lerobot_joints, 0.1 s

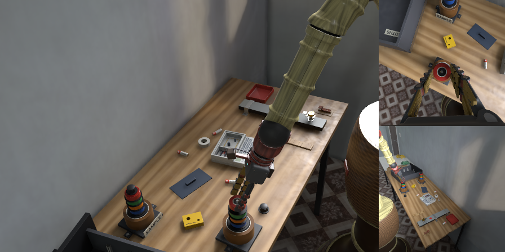R joints -30 21 23 109 -49 12 -106, 560 254 175, 35 2 -94, 5 -100 0, 49. Torso joints 296. Base. Camera 489 1043 1082, 19 -77 -61, -98 -15 -11
{"j1.pos": -30.0, "j2.pos": 21.4, "j3.pos": 23.0, "j4.pos": 108.5, "j5.pos": -49.1, "j6.pos": 12.3, "j7.pos": -106.2, "grip.pos": 37, "t1.pos": 296.1, "forward.pos": 0.0, "left.pos": 0.0, "turn_left.pos": 0.0}

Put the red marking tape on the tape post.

{"j1.pos": -29.9, "j2.pos": 21.2, "j3.pos": 24.3, "j4.pos": 107.8, "j5.pos": -50.5, "j6.pos": 12.1, "j7.pos": -104.7, "grip.pos": 30, "t1.pos": 295.6, "forward.pos": 0.2, "left.pos": 0.1, "turn_left.pos": 0.0}
